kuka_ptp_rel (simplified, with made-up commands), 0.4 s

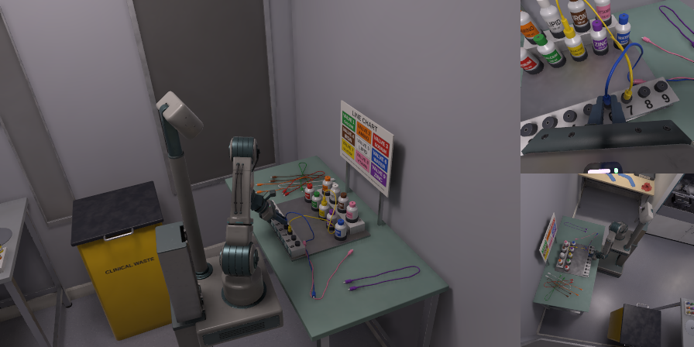R joints -67 38 9 122 -80 51 152, 327 383 97, 70 -11 -71, -15 -99 0, 12. Torso joints 583. Base. Camera -50 -1080 1295, 16 83 -53, 97 -24 -9

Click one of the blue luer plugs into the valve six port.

PTP_REL {A1 -0.25, A2 1.39, A3 -0.34, A4 -0.37, A5 -0.84, A6 -0.08, A7 1.20}
GRIP(0.5)
